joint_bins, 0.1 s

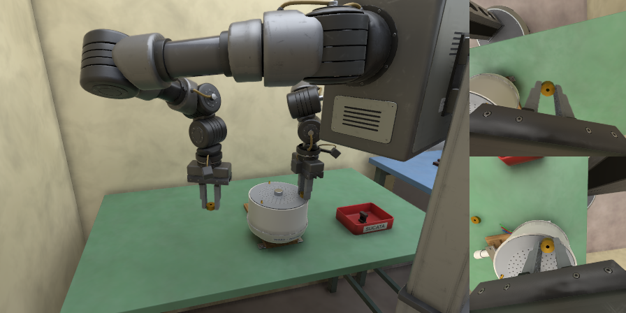R joints 83 -13 -117 118 -71 -18 151, 276 11 177, 0 0 -100, -93 36 0, 24. L joints 87 46 -116 127 -68 -19 119, 376 295 197, 1 0 -100, 76 65 0, 25. Torso joints 916. Base. Camera -210 676 596, 73 -58 -35, -62 -78 0

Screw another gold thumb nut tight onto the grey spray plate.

128 127 128 127 127 128 131 0 128 128 128 128 128 128 128 0 128 128 128 128
